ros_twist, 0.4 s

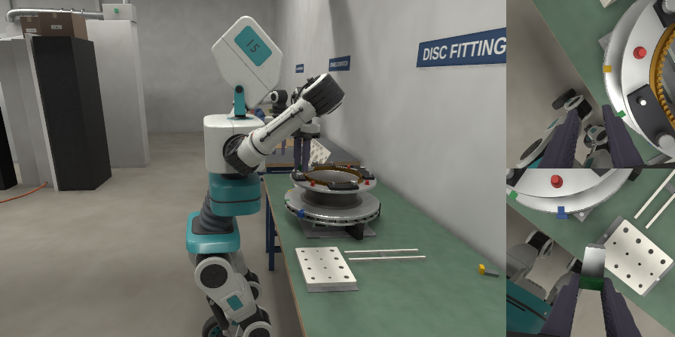R 281 -100 338, 0 0 -100, 42 -91 0, 29. L 280 261 314, 0 0 -100, 87 -49 0, 32. Base. Camera -61 -1188 665, 14 95 -28, 99 -15 -1

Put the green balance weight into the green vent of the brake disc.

right_twist: {linear: {x: 0.000, y: 0.000, z: 0.000}, angular: {x: 0.00, y: 0.00, z: 0.00}}
right_gripper: {position: 0.023}
left_twist: {linear: {x: 0.000, y: 0.000, z: 0.000}, angular: {x: 0.00, y: 0.00, z: 0.00}}
left_gripper: {position: 0.032}
cmd_vel: {linear: {x: -0.013, y: -0.003}, angular: {z: 0.587}}
